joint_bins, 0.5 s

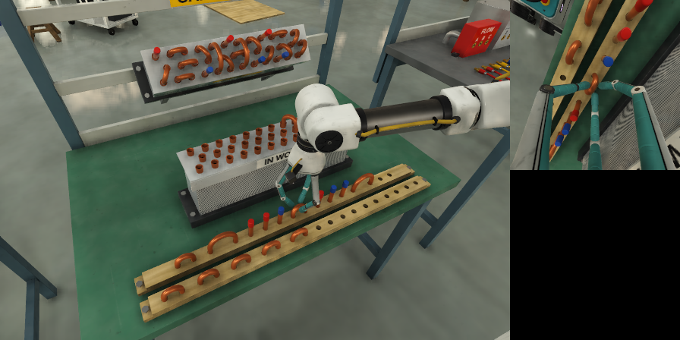R joints 46 50 -80 114 54 -80 66, 451 -200 22, 0 0 -100, 100 -1 0, 18, tips 0 -18 200, 13 7 199, -12 7 200. Torso joints 443. Base. Camera 85 134 620, 62 -34 -70, -46 -89 2

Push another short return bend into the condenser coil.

128 128 128 128 128 128 128 10 128 128 128 123 125 128 131 126 128 128 128 128 128
